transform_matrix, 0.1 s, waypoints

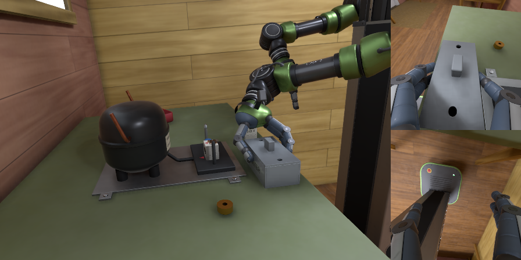R 160 -156 911, 0 0 -100, 26 -97 0, 126, tips 0 -75 146, 12 74 147, -12 74 147. L 352 217 890, -4 82 -57, 100 3 -2, 70, tips 0 44 145, 12 -43 147, -12 -43 147. Base. Camera 564 766 1154, -8 -94 -32, -99 11 -8
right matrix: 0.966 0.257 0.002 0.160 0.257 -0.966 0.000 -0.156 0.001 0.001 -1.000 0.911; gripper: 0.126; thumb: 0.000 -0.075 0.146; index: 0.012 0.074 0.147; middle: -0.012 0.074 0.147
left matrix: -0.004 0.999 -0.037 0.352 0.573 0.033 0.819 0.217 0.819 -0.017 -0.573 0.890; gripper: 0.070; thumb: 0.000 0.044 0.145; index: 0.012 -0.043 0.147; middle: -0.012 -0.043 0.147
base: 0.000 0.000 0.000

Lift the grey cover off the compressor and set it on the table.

right matrix: 0.966 0.259 0.013 0.160 0.259 -0.966 0.006 -0.156 0.014 -0.003 -1.000 0.911
left matrix: -0.011 0.999 -0.034 0.352 0.582 0.034 0.813 0.217 0.813 -0.011 -0.582 0.889; index: 0.012 -0.044 0.146; middle: -0.012 -0.044 0.146
